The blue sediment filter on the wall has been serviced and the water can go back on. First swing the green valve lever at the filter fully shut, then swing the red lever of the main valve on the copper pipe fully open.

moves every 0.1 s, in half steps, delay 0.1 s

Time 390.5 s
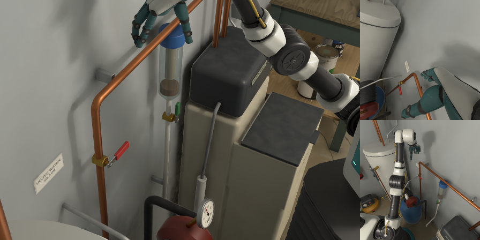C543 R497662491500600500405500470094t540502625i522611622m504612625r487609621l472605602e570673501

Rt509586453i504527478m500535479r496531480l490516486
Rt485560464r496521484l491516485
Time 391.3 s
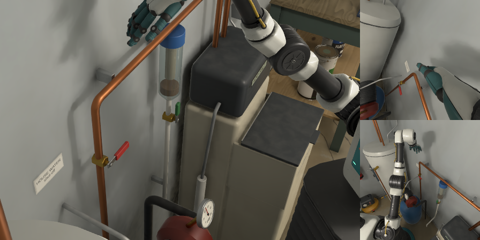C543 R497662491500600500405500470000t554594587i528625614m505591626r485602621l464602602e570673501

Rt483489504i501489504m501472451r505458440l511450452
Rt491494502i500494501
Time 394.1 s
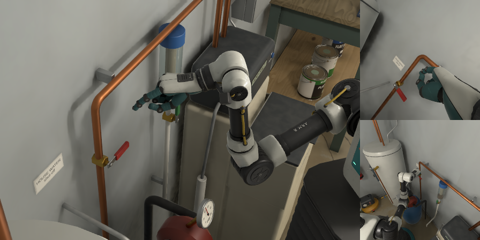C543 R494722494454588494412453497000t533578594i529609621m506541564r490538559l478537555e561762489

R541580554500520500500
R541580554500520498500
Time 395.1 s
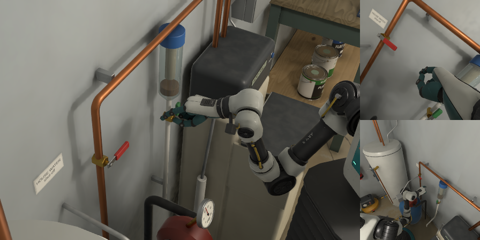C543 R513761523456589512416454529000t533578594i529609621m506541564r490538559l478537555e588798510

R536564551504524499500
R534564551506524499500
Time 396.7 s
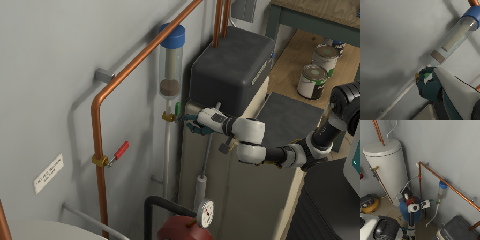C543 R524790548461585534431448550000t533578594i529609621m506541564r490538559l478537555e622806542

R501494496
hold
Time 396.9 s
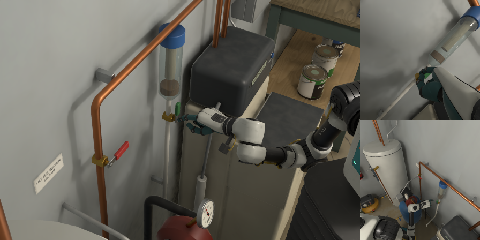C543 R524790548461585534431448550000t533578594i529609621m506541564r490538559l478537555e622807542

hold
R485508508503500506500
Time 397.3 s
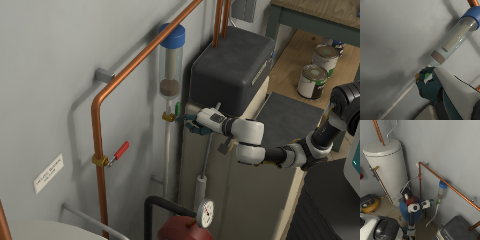C543 R522790549459584535432446550000t533578594i529609621m506541564r490538559l478537555e622806543

R454514532509500517500
R470508531509500517500
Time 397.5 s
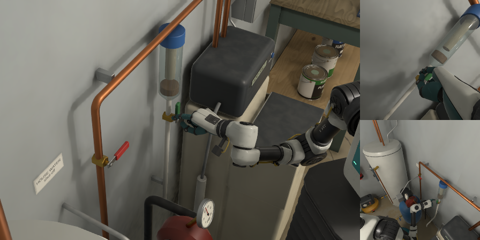C543 R517793553454580538436441549000t533578594i529609621m506541564r490538559l478537555e622805547

R490504528509502517500
R505502530509506517500
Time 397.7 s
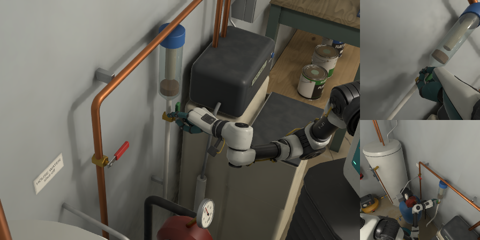C543 R514793556450577540439436547000t533578594i529609621m506541564r490538559l478537555e622803552

R510500535510508515500
R514504538510508513500
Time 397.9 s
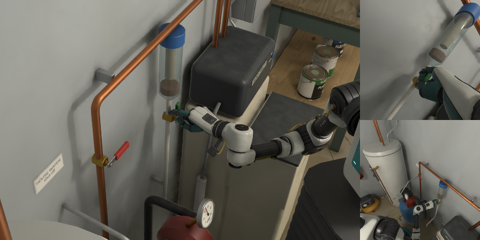C543 R515794560447572544444431546000t533578594i529609621m506541564r490538559l478537555e624801556

R517508542510510511500
R521518545507512509500i494503500
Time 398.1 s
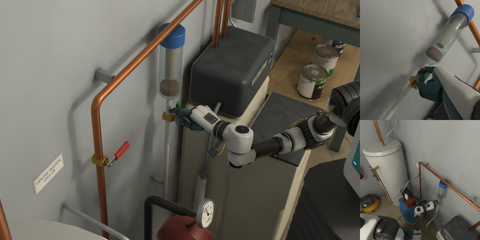C543 R516794562444568547448427544000t533578594i536607622m506541564r490538559l478537555e626799560

R522528551505514505500i489504500
R523540555502514502500i484504500
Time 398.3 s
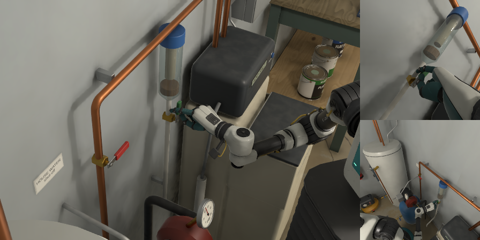C543 R518795565443564551451423541000t533578594i540608621m506541564r490538559l478537555e628797564

R518548550501512496500i486501501
R515546528501508494500i490497502
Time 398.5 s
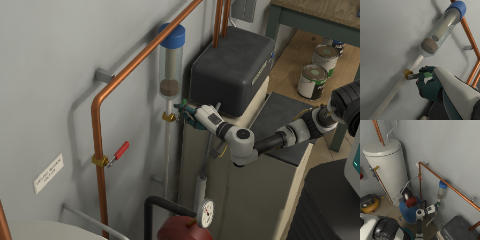C543 R520799571444563554453422541000t533578594i532615619m506541564r490538559l478537555e630794568

R512542512500506490500i492496502
R509532505498504490500
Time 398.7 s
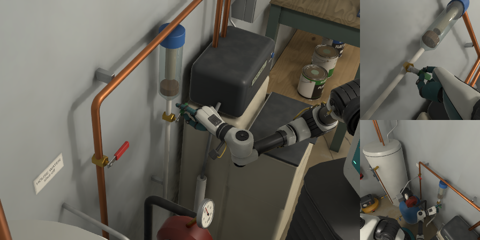C543 R521803574446563556452423541000t533578594i527618618m506541564r490538559l478537555e632794569

R507524503498502490500i496493503
R506518501499502492500i496489505
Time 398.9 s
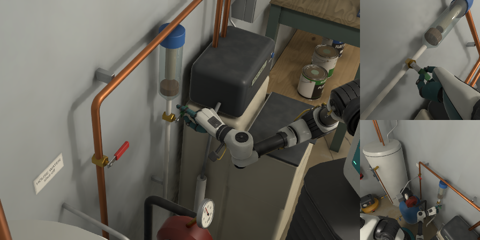C543 R521805574448564557450424541000t533578594i525621616m506541564r490538559l478537555e632794568

Ri497485507
Ri498483508
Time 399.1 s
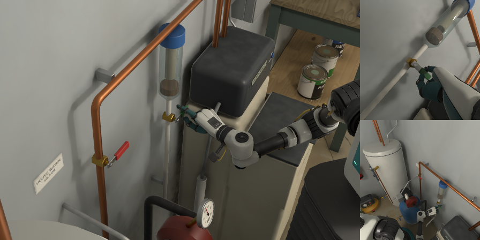C543 R521806574449565557449424541000t533578594i524623615m506541564r490538559l478537555e632794568

Ri498481509
Ri499479509
R505492505501502496500i500478509
R507458507506504497500i500476510
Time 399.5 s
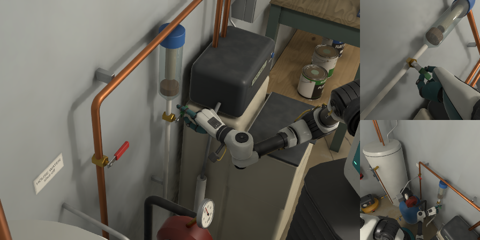C543 R521805574449565557449424541000t533578594i524623615m506541564r490538559l478537555e632795568

R511440506507504495500i500476508
R512444500507502493500i501484504
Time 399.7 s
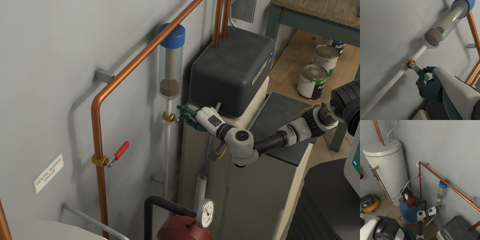C543 R522802575450564558449424540000t533578594i526610621m506541564r490538559l478537555e632793570

R521458491505502491500i503497500
R531472481504502489500i503508498
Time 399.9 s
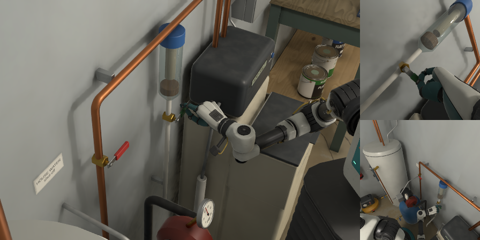C543 R523797576452564560447424539000t533578594i526596625m506541564r490538559l478537555e631790573

R539474463504498487500i502511497
R539472439503490483500i501511497
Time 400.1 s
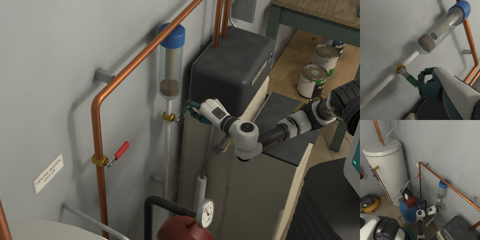C543 R526794574455565561445426538000t533578594i528598624m506541564r490538559l478537555e631790574

R524470421501480482500
R497468415501472484500i500504499
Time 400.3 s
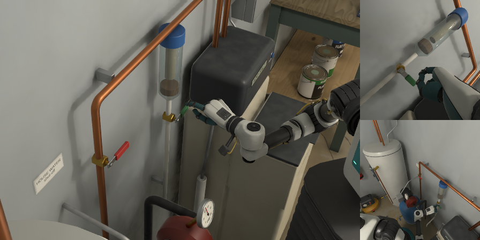C543 R530792569457566561440428536000t533578594i529606622m506541564r490538559l478537555e634792571

R475468417502466486500
R461470419504464487500
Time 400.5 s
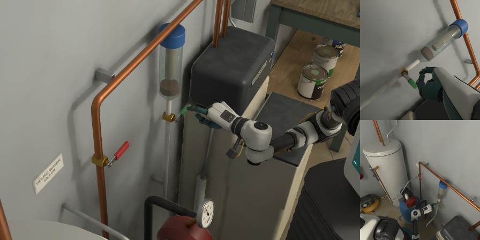C543 R531789561455569557433432530000t533578594i529609621m506541564r490538559l478537555e635798563

R455470422504464489500
R451472423505462491500
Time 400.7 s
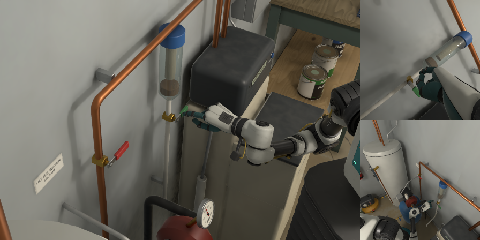C543 R527786553452570552427435520000t533578594i529610621m506541564r490538559l478537555e633802555

R449472419505462495500
R447476419507462495500
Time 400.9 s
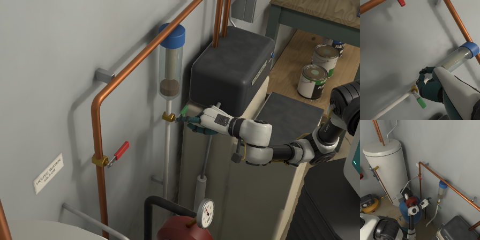C543 R522783545448571548423437510000t533578594i529610621m506541564r490538559l478537555e629806546

R446476417508462497500
R444476416510462496500
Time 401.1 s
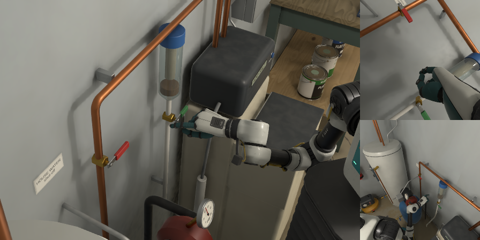C543 R517781537444571542421438499000t533578594i529610621m506541564r490538559l478537555e624808537

R444476412510464498500
R444476412512464500500
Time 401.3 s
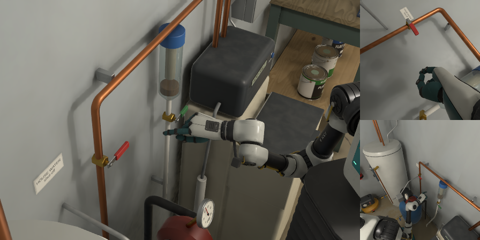C543 R512779529440570537421440487000t533578594i529610621m506541564r490538559l478537555e619809528

R445476411514466502500
R445474411516466501500
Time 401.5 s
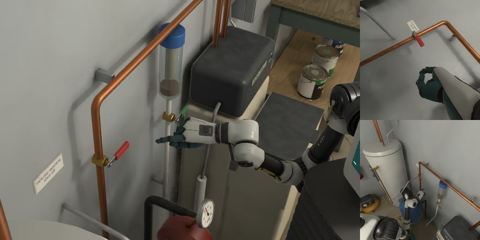C543 R506777520436569533423441475000t533578594i529610621m506541564r490538559l478537555e614808519

R448476415519470503500
R452476427519474503500
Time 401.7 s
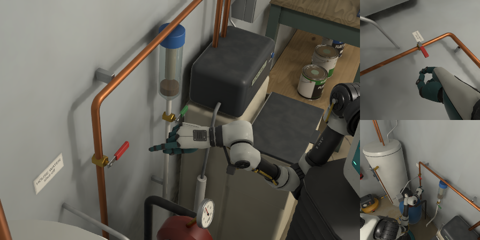C543 R500774511432567529427442463000t533578594i529610621m506541564r490538559l478537555e609807511

R459480444517480503500
R468484465515488504500
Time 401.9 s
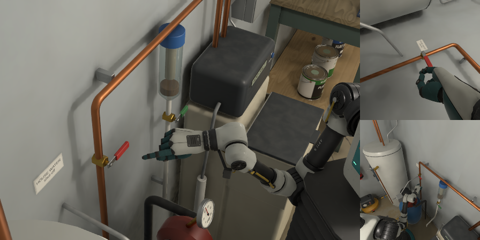C543 R495772503428564528432444453000t533578594i529610621m506541564r490538559l478537555e605805504

R481490481509492503500
R493492491504496501500
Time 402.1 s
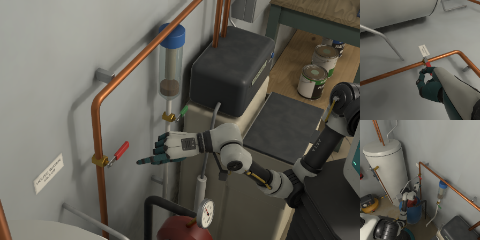C543 R491770499426562528435446447000t533578594i529610621m506541564r490538559l478537555e602803502

hold
hold
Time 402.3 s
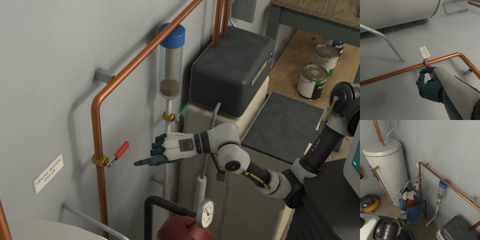C543 R490770499426561527436447445000t533578594i529610621m506541564r490538559l478537555e600802501

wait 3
R504498499
hold
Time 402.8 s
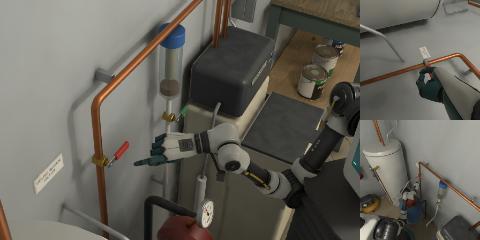C543 R490770498426561527436447445000t533578594i529610621m506541564r490538559l478537555e600802501

hold
hold
R484490502509502505500
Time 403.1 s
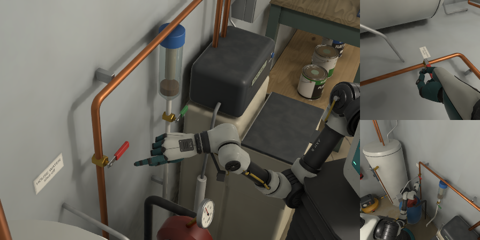C543 R490770499426561527436447445000t533578594i529610621m506541564r490538559l478537555e601802501

R465484508517504507500
R454484513522508511500
